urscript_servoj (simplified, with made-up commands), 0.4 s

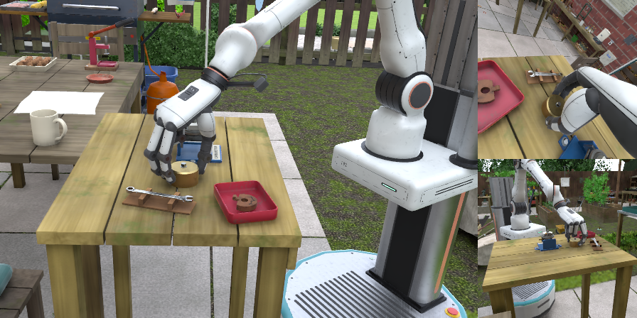R joints 9 17 108 16 22 -34, 693 -53 29, 2 0 -100, 100 3 2, 58, tips 22 26 177, 34 104 178, 9 105 178, -14 58 83, -30 58 75. Torso joints 421. Base. Camera 1139 784 477, -53 -75 -40, -83 55 6
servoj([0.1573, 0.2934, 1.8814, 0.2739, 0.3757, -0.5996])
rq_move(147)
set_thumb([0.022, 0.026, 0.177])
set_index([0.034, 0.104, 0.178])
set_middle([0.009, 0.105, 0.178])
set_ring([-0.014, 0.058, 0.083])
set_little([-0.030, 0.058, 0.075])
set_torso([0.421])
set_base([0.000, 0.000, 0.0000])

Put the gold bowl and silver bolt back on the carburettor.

servoj([0.1732, 0.2481, 1.8720, 0.2318, 0.4401, -0.5982])
rq_move(174)
set_thumb([0.023, 0.047, 0.172])
set_index([0.033, 0.094, 0.176])
set_middle([0.009, 0.094, 0.175])
set_ring([-0.014, 0.060, 0.079])
set_little([-0.031, 0.059, 0.072])
set_base([0.000, 0.000, -0.0002])
